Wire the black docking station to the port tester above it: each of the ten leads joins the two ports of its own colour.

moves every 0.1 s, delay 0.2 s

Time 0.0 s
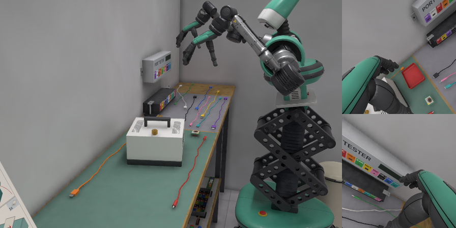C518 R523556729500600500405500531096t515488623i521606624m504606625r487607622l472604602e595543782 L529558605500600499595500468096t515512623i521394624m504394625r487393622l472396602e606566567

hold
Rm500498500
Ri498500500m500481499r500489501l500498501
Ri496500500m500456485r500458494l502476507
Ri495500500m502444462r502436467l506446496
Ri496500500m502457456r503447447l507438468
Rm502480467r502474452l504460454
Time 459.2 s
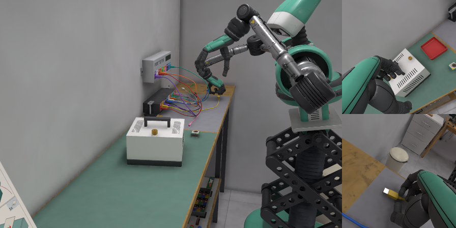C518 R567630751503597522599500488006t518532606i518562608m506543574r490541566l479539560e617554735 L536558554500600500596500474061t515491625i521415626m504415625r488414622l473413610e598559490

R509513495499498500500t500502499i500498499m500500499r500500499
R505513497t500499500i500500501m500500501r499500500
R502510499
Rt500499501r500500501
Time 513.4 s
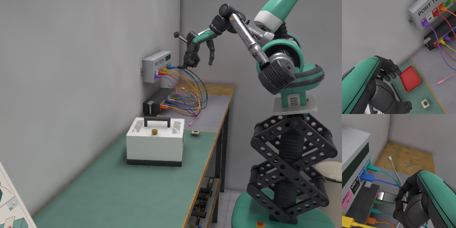C518 R514587722468594511536501593000t516538607i519552608m507544565r490543557l478541552e584527743 L530558611500600500595500469061t515491625i521415626m504415625r488414622l473413610e588559544

R493504503t503510495i502491494m500501500r500501499
Rt502506497i500494496m500501499l500500499
Rt501505498i499495497
Rl501500500
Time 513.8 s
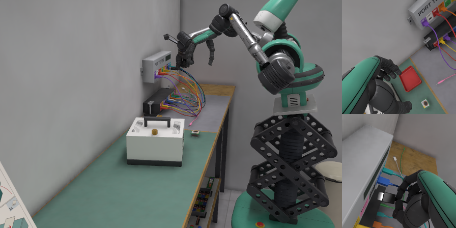C518 R509589725474596510534500594000t516538607i520552608m507544565r490542558l478541552e582530741 L530558611500600500595500469061t515491625i521415626m504415625r488414622l473413610e588559544

R500500500499500500500t502506497
R499500501498501499500
R497500501496502499500
R496500502493504498500
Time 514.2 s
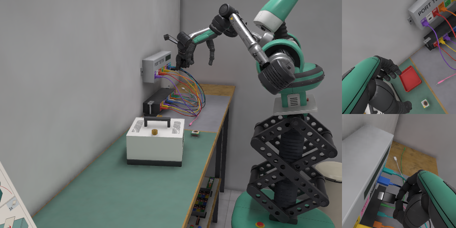C518 R509589725473596509534501594000t516537607i519552608m507545564r490543557l479541552e582530741 L530558611500600500595500469061t515491625i521415626m504415625r488414622l473413610e588559544

R495500503491504496500m500500499r500500499l500501499
R495500503492504496500
R497500501494503498500i501494496
Rt503507496i502493495
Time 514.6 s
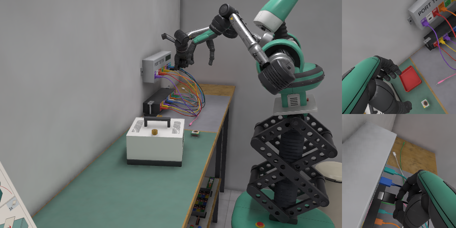C518 R507590725478598500540509591000t516537607i519552608m507545564r490543557l479542551e581532741 L530558611500600500595500469061t515491625i521415626m504415625r488414622l473413610e588559544

Rt503508496i502492495
R500500501t502506497i501495497
R499500501
Rt501505498m500500501r500500501l500499501
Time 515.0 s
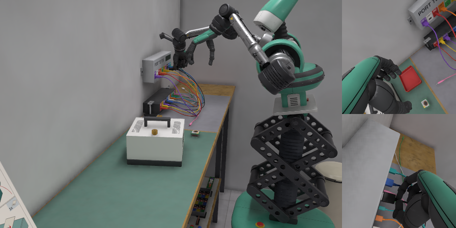C518 R507590725479598497542512590000t517537607i523551608m507545563r490543556l478542551e581533741 L530558611500600500595500469061t515491625i521415626m504415625r488414622l473413610e588559544

Rm500499503r500499502l500499502
hold
Rt502506497m500500501
R501500501498499501500t502505497m500501499r500500499
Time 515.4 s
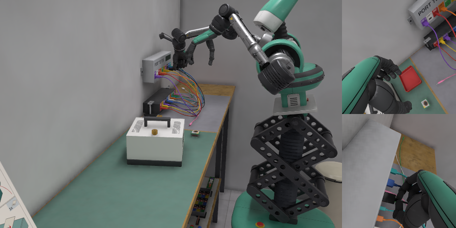C518 R506590725479598497541512590000t516537607i520552608m507544565r490542558l478541552e581533741 L530558611500600500595500469061t515491625i521415626m504415625r488414622l473413610e588559544

R500500502496499501500
R500500502495499501500
R501500501495500501500t502506497m500500499r499501499l500501499
R501500501
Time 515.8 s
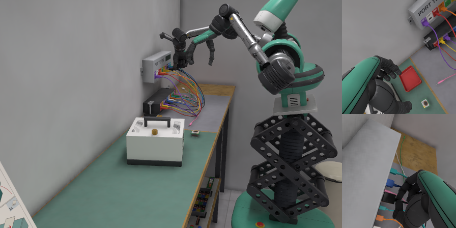C518 R506590725478597494540515590000t516537607i519552608m507545565r490542557l478541553e582533743 L530558611500600500595500469061t515491625i521415626m504415625r488414622l473413610e588559544

hold
R500501500499500500500t502507496i501494496m500500499r500500499
Rt502508496i501493496l501500499
Rt502509495i501492495
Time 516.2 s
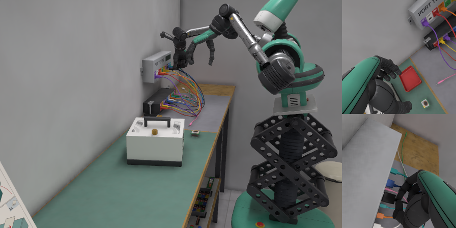C518 R506590725477597490540518590000t516537607i520551608m507545564r489543557l478542552e582533745 L530558611500600500595500469061t515491625i521415626m504415625r488414622l473413610e588559544

Rt502506497i501495497
R499500500500500501500
Rt501507496i499494496
R497500501500499501500t502506497i500495497
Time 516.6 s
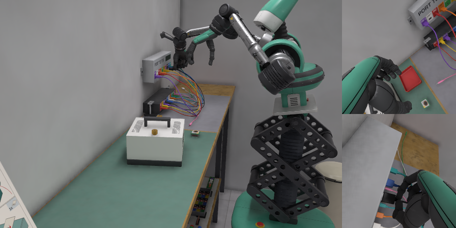C518 R507590725477597490540519589000t517537607i521551608m507545563r490543556l478542551e582533745 L530558611500600500595500469061t515491625i521415626m504415625r488414622l473413610e588559544

R497500501
R498500501500500501500i501496497
Rm500500501r500500501l500499501
Rm500499502r500500502l500499502
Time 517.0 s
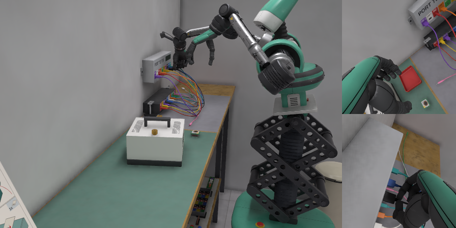C518 R506590725476597490540519590000t516537607i520551608m507545563r490543556l478542551e582533745 L530558611500600500595500469061t515491625i521415626m504415625r488414622l473413610e588559544

Ri501495497
R499500501i501496498m500499502
Rm499500502r500499502l501499502
R499500500m499500503r500499502
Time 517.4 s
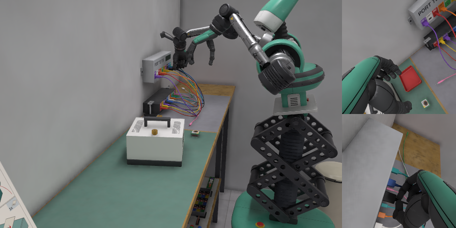C518 R506590725476596490540519590000t516537606i520552608m507544565r490542558l478541553e582533745 L530558611500600500595500469061t515491625i521415626m504415625r488414622l473413610e588559544

R498500500i500495497r500499502
R497500500t502507497m500500501
R497500501i501494496
hold
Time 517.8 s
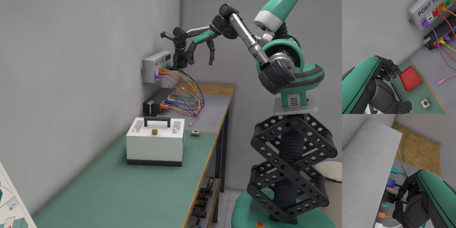C518 R506590725475596490540519590000t516537607i519552608m506544568r490541560l479540555e582533744 L530558611500600500595500469061t515491625i521415626m504415625r488414622l473413610e588559544

Rt502505498i501495498
hold
hold
R500500500
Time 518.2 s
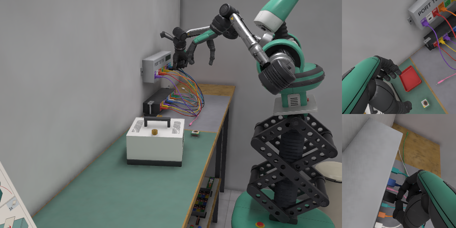C518 R506590725476596490540519590000t516537607i519552608m506544568r490541560l479540555e582533744 L530558611500600500595500469061t515491625i521415626m504415625r488414622l473413610e588559544

R502500500
R502500500
R502500499t502506497i501495497m500500501r500500501
Rm500500499r500500499l500501499
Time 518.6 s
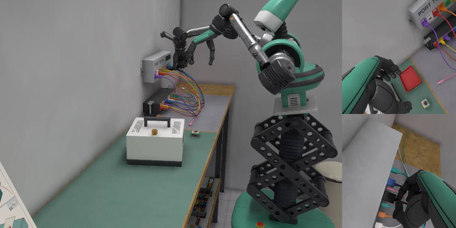C518 R506590725475596490540519590000t516537607i519551609m506544568r490541560l479540555e582533745 L530558611500600500595500469061t515491625i521415626m504415625r488414622l473413610e588559544

Rm500500497r500501498l500501498
hold
Rm500500497r500501497l500501498
hold
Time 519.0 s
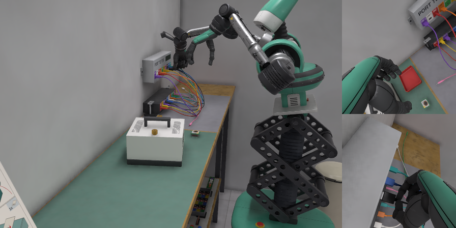C518 R506590725475596490540519590000t516537607i520551609m506544566r490542559l478541553e583533745 L530558611500600500595500469061t515491625i521415626m504415625r488414622l473413610e588559544

R499500501
Rm500501499l500500499
R498500501
Rr500501499
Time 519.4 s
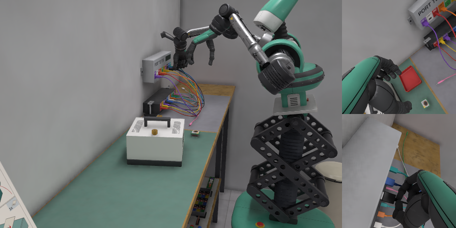C518 R506590725476596490540519590000t516537607i520551609m506544564r490542557l478542552e582533745 L530558611500600500595500469061t515491625i521415626m504415625r488414622l473413610e588559544

R498500501t502507496i501494496
R497500501t502508496
Rt502509495i501492495
Rt502510495i501492494
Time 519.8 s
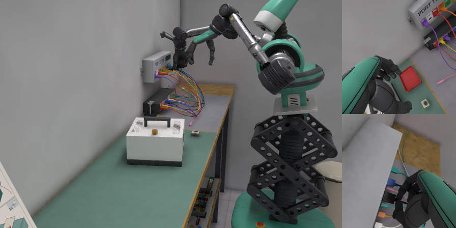C518 R506590725476596490540519590000t516537607i520551608m506545563r490543556l478541551e582533744 L530558611500600500595500469061t515491625i521415626m504415625r488414622l473413610e588559544

Rt502511494i501491494
Rt503512493i502490493
hold
hold
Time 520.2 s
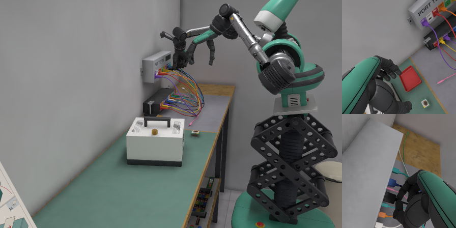C518 R505590725476596490540519590000t516537607i519551608m506545563r490543556l478541551e582533744 L530558611500600500595500469061t515491625i521415626m504415625r488414622l473413610e588559544

R498499501502497501500
R498499501504495502500e502494499
R497498501506496502500
R495498500506498502500
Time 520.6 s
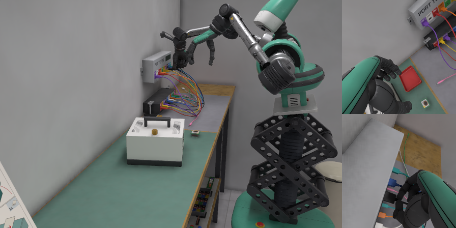C518 R505590725475596492536517592000t516537607i519551608m506545563r490543556l478541551e583532744 L530558611500600500595500469061t515491625i521415626m504415625r488414622l473413610e588559544

R495498501
hold
hold
hold
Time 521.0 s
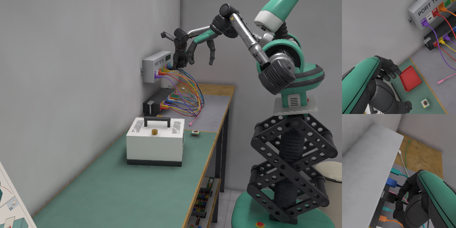C518 R505589725474596496534513593000t516538607i519552608m506545563r490543556l478541551e582531743 L531558611500600500595500469061t515491625i521415626m504415625r488414622l473413610e588559544

R494500501501499501500t504514492i503487491
R493500502501498501500t504515491
R491499502i503486490
R489499503500499502500
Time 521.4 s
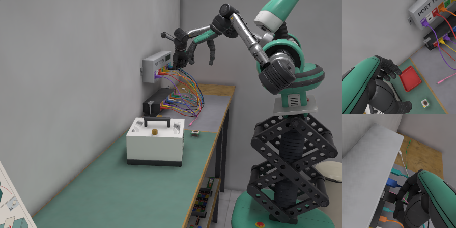C518 R505589725473596497533512594000t515538607i519552608m506545563r490543556l478541551e582531743 L531558611500600500595500469061t515491625i521415626m504415625r488414622l473413610e588559544

R488500503500500502500
R489501503
R489500503
R492501502500500501500
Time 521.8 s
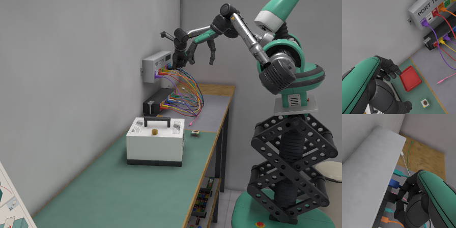C518 R503589726472596497532513594000t514538606i519552609m506545563r490543556l478541551e582531742 L531558611500600500595500469061t515491625i521415626m504415625r488414622l473413610e588559544

hold
hold
R491501502
R490501502
hold
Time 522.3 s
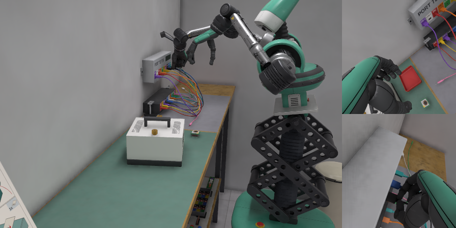C518 R503589726471596497532513594000t514538606i519552609m506545563r490543556l478541551e582532742 L531558611500600500595500469061t515491625i521415626m504415625r488414622l473413610e588559544

hold
hold
R495501501t505513492i503488491
R500501501t504506496i501496495m500499504r499500503l501498502
R501501500500500500500t504498500i500505499m500497506r500496506l501499504
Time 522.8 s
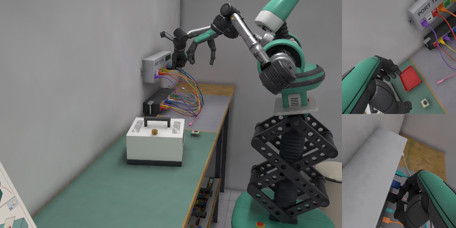C518 R503589726471596497532513594000t514538606i519552609m506545563r490543556l478541551e582532742 L531558611500600500595500469061t515491625i521415626m504415625r488414622l473413610e588559544

R500500500t503494501i499509500m500499506r500497509l501498505
R501495500i499509500m500500504
R502490501501500500500t501494501i499509501m500500503
R505487500506499503500t501498500i499507501m500500502r500500502l500500502
